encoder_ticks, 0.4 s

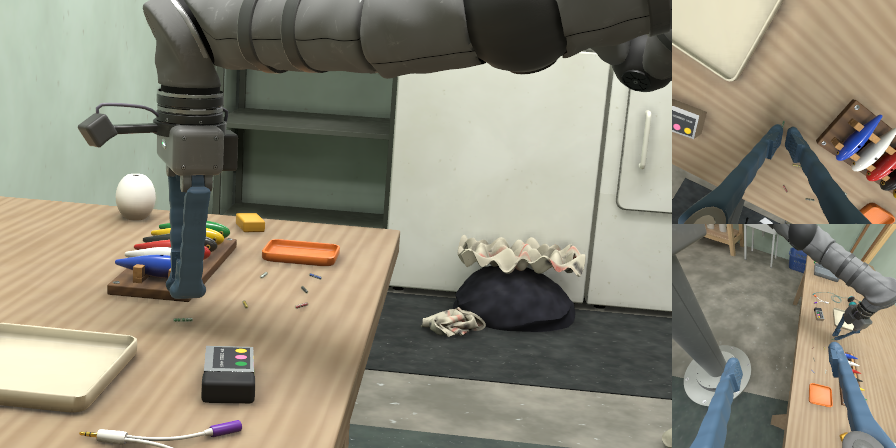R joints 21 50 4 122 -110 118 -105, 396 -222 308, 2 79 -61, 91 24 34, 124. L joints 69 5 -69 40 94 -103 -91, 680 90 40, 0 0 -100, 42 -91 0, 5. Camera 439 1130 362, 9 -97 -23, -99 -10 6
2290,2614,2090,3441,794,3388,856,124,2830,2102,1260,2498,3123,878,1010,5

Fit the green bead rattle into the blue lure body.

2290,2614,2090,3441,794,3388,856,124,2816,2080,1260,2440,3092,926,908,8
